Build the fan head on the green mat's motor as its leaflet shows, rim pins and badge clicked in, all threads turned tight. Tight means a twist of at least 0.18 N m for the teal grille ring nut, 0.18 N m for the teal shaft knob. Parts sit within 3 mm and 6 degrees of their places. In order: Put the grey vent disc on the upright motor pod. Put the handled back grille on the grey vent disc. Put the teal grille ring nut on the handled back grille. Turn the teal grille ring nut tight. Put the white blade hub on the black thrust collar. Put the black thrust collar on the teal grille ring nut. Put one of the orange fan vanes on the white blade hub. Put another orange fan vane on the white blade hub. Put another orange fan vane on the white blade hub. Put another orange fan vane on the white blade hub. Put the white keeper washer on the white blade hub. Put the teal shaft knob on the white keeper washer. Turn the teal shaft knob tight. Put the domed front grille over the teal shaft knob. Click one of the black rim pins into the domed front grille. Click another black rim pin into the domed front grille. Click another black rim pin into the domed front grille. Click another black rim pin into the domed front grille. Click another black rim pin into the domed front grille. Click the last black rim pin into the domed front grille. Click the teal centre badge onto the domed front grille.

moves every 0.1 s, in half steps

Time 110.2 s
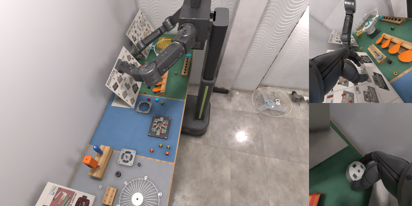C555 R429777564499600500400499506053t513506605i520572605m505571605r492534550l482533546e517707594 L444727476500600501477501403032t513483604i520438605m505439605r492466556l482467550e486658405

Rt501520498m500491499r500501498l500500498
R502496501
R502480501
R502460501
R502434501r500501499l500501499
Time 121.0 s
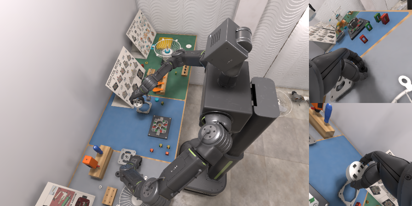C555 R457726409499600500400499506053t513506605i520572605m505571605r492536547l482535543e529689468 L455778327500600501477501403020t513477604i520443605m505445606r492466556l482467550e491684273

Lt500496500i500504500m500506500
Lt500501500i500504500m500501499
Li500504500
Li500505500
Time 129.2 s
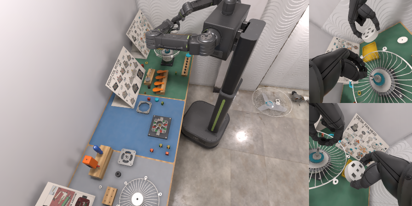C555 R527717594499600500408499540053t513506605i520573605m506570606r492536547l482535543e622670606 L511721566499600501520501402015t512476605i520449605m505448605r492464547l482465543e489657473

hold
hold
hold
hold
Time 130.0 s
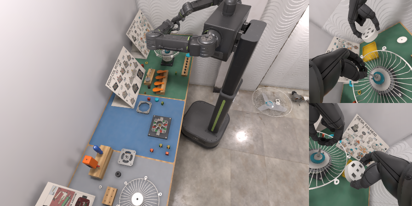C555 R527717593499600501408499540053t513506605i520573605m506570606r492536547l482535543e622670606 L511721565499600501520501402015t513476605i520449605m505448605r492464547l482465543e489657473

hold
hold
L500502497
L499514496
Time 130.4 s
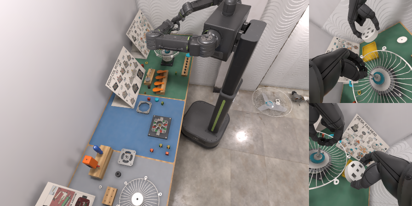C555 R527717594499600501408499540053t512506605i520573605m506570605r492536547l482535543e622670606 L511721565499600501520501402015t513476605i520449605m505448605r492464547l482465543e489658473

L495528494
L494536495
L495536496
L498524497500498500500
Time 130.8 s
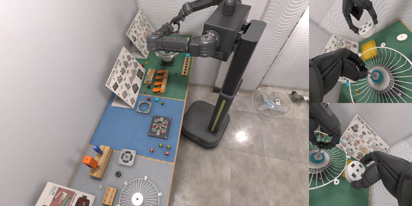C555 R527717594499600501408499540053t512506605i520573605m506570605r492536547l482535543e622670606 L510727565500600501520501402015t513476605i520449605m505448605r492464547l482465543e490661473

hold
hold
Rt502519498
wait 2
L502506496497500500500
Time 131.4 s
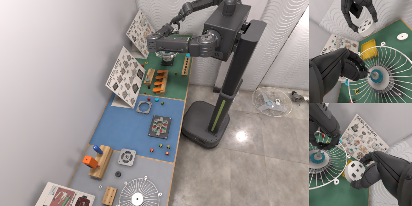C555 R527717594499600501408499540053t513506605i520573605m506570605r492536547l482535543e622670606 L510728565500600501521501402015t513476605i520449605m505448605r492464547l482465543e490662473

L501512494494500499500
L502522496
L502526496
L502526496
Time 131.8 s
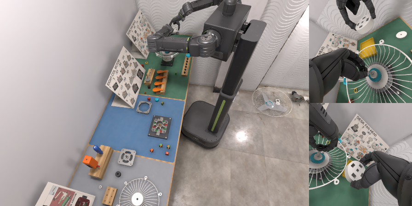C555 R527717594499600501408499540053t513506605i520573605m506570605r492536547l482535543e622670606 L510731565500600498521498402015t513476605i520449605m505448605r492464547l482465543e490664474

L502522496
L500516497
L500508497
hold
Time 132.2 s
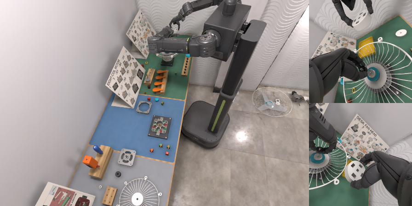C555 R527717594499600501408499540053t513506605i520573605m506570605r492536547l482535543e622670606 L510734565500600498521498402015t513476605i520449605m505448605r492464547l482465543e491666475

hold
Rt503519498
L500502497
L500506497
L500510497
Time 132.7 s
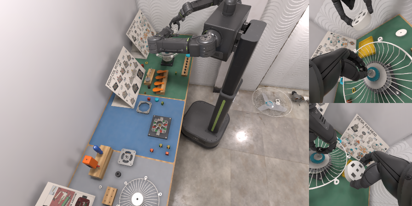C555 R527717594499600501408499540053t514506605i520573605m506570605r492536547l482535543e622670606 L510735565500600498521498402015t513476605i520449605m505449605r492464547l482465543e491666475

L502510496
L502512496
L502512496
L500512497e502502503
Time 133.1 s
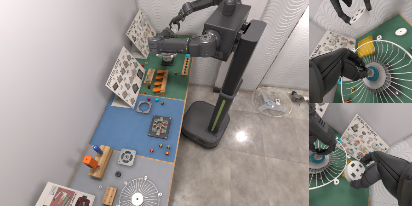C555 R527717594499600501408499540053t514506605i520573605m506570605r492536547l482535543e622670606 L510737565500600498521498402015t513476605i520449605m505449605r492464547l482465543e491668475

L500512497
L500512497
Rt500519498 L500512497
L500512497
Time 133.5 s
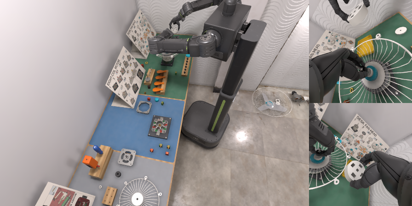C555 R527717594499600501408499540053t514506605i520573605m505570605r492536547l482535543e622670606 L510739565500600498521498402015t513476605i520449605m505449605r492464547l482465543e492668475

L500512497
L500514497
L502514496
L502514496
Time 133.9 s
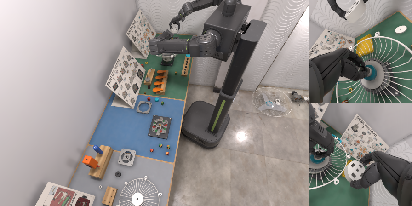C555 R527717594499600501408499540053t513506605i520573605m505570605r492536547l482535543e622670606 L510742565500600498521498402015t513476605i520449605m505449605r492464547l482465543e492670476

L500512497
L500510497
L500508497
L502506496
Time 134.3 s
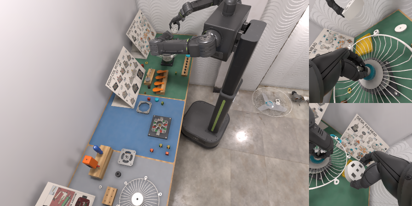C555 R527717594499600501408499540053t513506605i520573605m505570605r492536547l482535543e622670606 L510744565500600498521498402015t513476605i520449605m505449605r492464547l482465543e493671476

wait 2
Lt500491498m499506498
Lt500497499i500501500m500502499
Lt500501500i500499500m500499500
Lt500501500i500498500
Lt500502500i500498500m500498500
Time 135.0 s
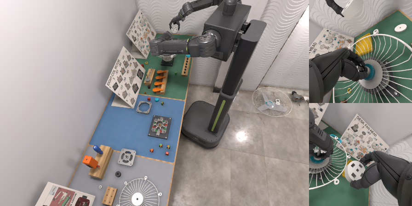C555 R527717594499600501408499540053t513506605i520573605m505570605r492536547l482535543e622670606 L510744565500600498521498402017t513477605i520448605m505447605r492464547l482465543e493672476

L500500497t500502500i500497500m500498500
Lt500505500i500494500m500494500r500501501l500500501
Li500494500l501502502
Lt500502499r500502505l500502504
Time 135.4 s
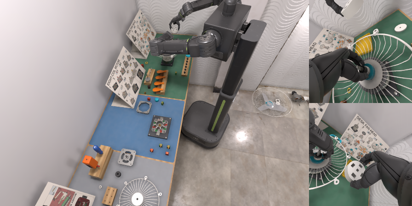C555 R527717594499600501408499540053t513506605i520573605m506570605r492536547l482535543e622670606 L510745565500600498521498402026t513481605i520443605m505442605r492465548l482466544e493672476

Lr500501504l500501503
Lm500499501l500500502
Lt499500500r500499503l500499503
hold
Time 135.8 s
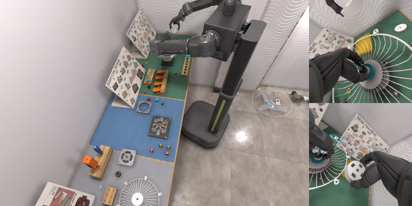C555 R527717594499600501408499540053t513506605i520573605m505570605r492536547l482535543e622670606 L510745565500600498521498402028t513481604i520441605m505440605r492466553l482467548e493672476

Lr500500503
Ll500500501
hold
L500496497r500501501l501501501
L500484497
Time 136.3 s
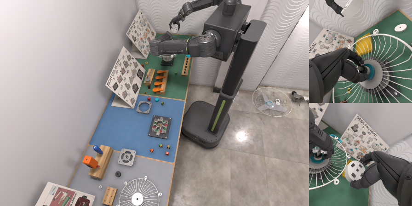C555 R527717594499600501408499540053t513506605i520573605m505570605r492536547l482535543e622670606 L510744565500600498521498402029t512481604i520441605m505440606r492466555l482467550e493672476

L500470497
L502448496
L500428497e486450495
L502412496
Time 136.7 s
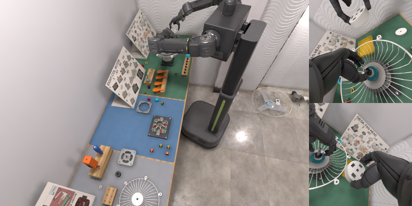C555 R527717594499600501408499540053t513506605i520573605m506570605r492536547l482535543e622670606 L510735565500600499521499402029t512481604i520441605m505440606r492467555l482467550e491667475

L500406497
L500420497
L500440497
L500464497
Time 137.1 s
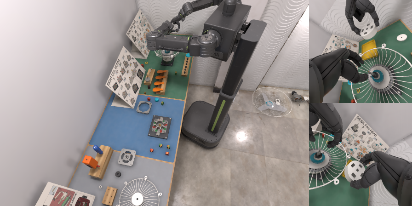C555 R527717594499600501408499540053t513506605i520573605m505570605r492536547l482535543e622670606 L510723565500600499521499402029t512481604i520441605m505440606r492467555l482467550e490659474

hold
hold
L502498496
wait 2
Li499498501m500501499
Lt500507502i499491502m499508495
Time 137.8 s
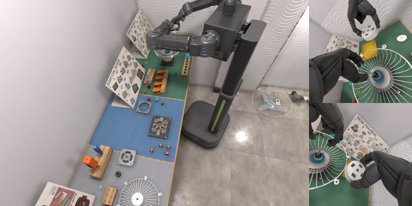C555 R527717594499600501408499540053t513506605i520573605m505570605r492536547l482535543e622670606 L510722565500600498521498402029t512481604i520439606m505441605r492467555l482467550e489658474

Lt500517501i497481501m499519481
Lt500525500i495475499m500522466
Lt501523498i494479497m500515466
hold
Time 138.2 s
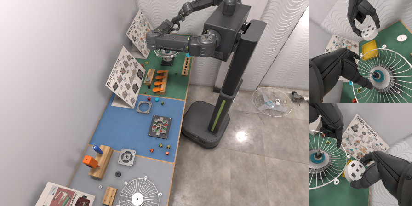C555 R527717594499600501408499540053t513506605i520573605m505570605r492536547l482535543e622670606 L510722565500600498521498402056t513506604i514413605m505464570r492467555l482467550e489658474

Lm501500489
Rt500519498 Lt500503499
hold
R496498488500496500500 L499500486500504500500t499492500i499505501m500500499
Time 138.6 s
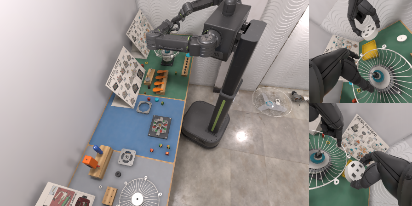C555 R527717594499600501408499540052t512506605i520573605m505570605r492536547l482535543e622670606 L510722565500600498521498402061t513511603i513412604m505463563r492467555l482467550e489658474

R485500472500490500500 L495504466502508499500t500487497i500511497
R470504448500480500500 L488508435503516498500t500484490i500512493
R453506421500470500500 L481514402504522495500t500487487i500510489e472496409
R440508400500462500500 L478518378504528495500t500490490i500509488e471492385
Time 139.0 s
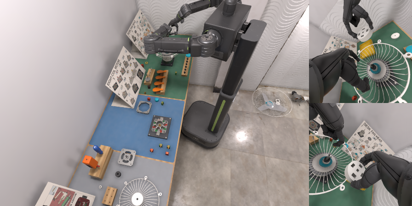C555 R522718585499600500404499528052t512506604i520573605m505570605r492536547l482535543e617672605 L508723554501600500511500401035t513492594i513427597m505463563r492467555l482467550e486658464

R435508389500458500500 L476520364504532495500t501489495i501510493e476484372
R438516394500460500500 L477520362504534495500t501489498i501511496
R449526409501464502500 L479520365504534495500t501494499i501509499
R464536433501474502500 L483516384504528495500i500505500
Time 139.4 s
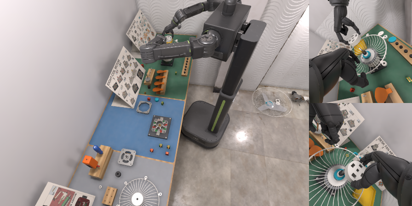C555 R511721568499600501400499505052t512506604i520573605m505570605r492536547l482535543e604677602 L503727531504600502491503400018t514482591i514439591m505463563r492467555l482467550e483655442

R479542461500484500500 L488512412504522495500i501504500
R492536481 L493508443502514496500i500502500
Lt500499500
Lt499500500i500502500
